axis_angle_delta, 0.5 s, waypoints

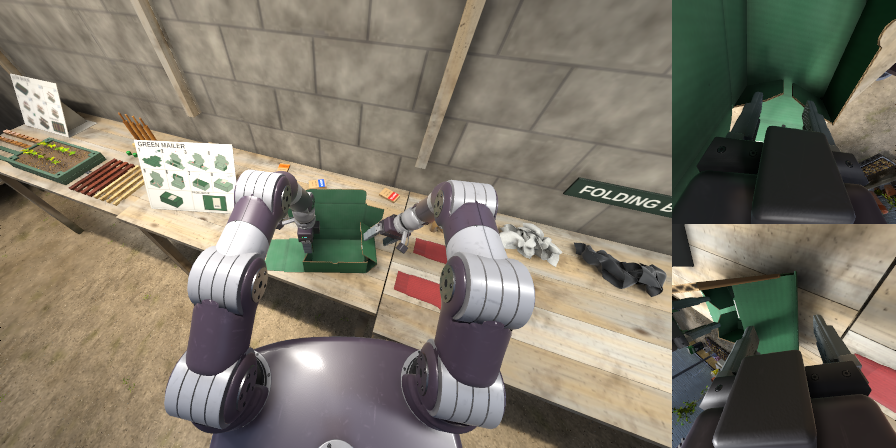R 522 -148 928, 16 51 -84, 9 -86 -51, 80. L 524 102 902, 2 0 -100, -100 1 -2, 58. Base. Head 0 51. Camera 15 -1 1652, 62 0 -78, 0 -100 0

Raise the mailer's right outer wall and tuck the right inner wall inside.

right position: 0.0 4.0 -3.0; rotation: -0.50 0.86 -0.10 8.0; gripper: 5.9
left position: -0.2 0.4 -0.6; rotation: -0.92 0.30 -0.24 0.3; gripper: 5.9
base: 0.0 0.0 0.0
head: -0.1 0.0
